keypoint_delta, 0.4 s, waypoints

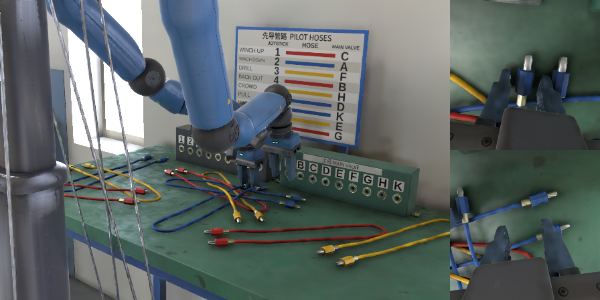R 173 407 1337, 16 97 21, 80 0 -60, 40. L 85 481 1451, 10 99 10, 73 0 -69, 34. Base. Camera 495, 1 25 97, 100 -2 0

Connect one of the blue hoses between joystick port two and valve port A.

R500500500 L500503500476501524525501477 B500500500
